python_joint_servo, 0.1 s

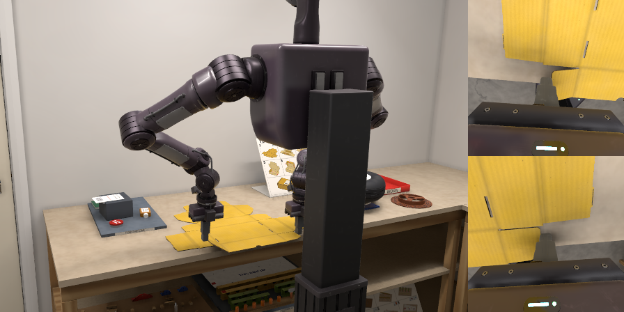R joints 51 47 -105 96 -44 -33 129, 346 -209 13, 8 -2 -100, -1 -100 1, 0. L joints 48 46 -94 101 -55 -38 134, 350 177 52, 9 1 -100, -1 -100 -1, 0. Torso joints 945. Base. Camera -1006 746 664, 87 -44 -22, -44 -90 1
right.servo_j([0.897, 0.824, -1.826, 1.674, -0.759, -0.575, 2.259])
right.gripper.move(0.000)
left.servo_j([0.840, 0.806, -1.636, 1.767, -0.963, -0.664, 2.334])
left.gripper.move(0.000)
torso.move(0.945)
base.move(0.000, 0.000, 0.000)

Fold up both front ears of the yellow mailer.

right.servo_j([0.895, 0.820, -1.826, 1.667, -0.751, -0.565, 2.253])
left.servo_j([0.856, 0.717, -1.623, 1.766, -1.039, -0.682, 2.434])
